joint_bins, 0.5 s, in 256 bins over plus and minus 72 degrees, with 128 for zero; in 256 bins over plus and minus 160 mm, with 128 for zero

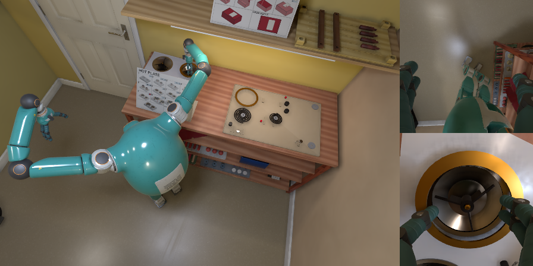R joints 75 93 -81 63 -72 80 19, 416 -641 957, -2 0 -100, -83 56 2, 84, tips 0 -48 146, 12 53 147, -12 54 147. L joints 113 92 -70 109 -60 109 -14, 358 320 1198, 0 0 -100, 47 -88 0, 126, tips 0 75 145, 12 -74 147, -12 -74 147. Torso joints 479. Base. Camera -578 152 2313, 33 -32 -89, -65 -76 3

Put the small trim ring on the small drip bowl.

126 128 128 129 129 125 128 254 128 126 127 128 128 128 128 128 128 128 128 128 128 128 128 128 255 128 128 128 128 128 128 128 128 128 128 128 128 128
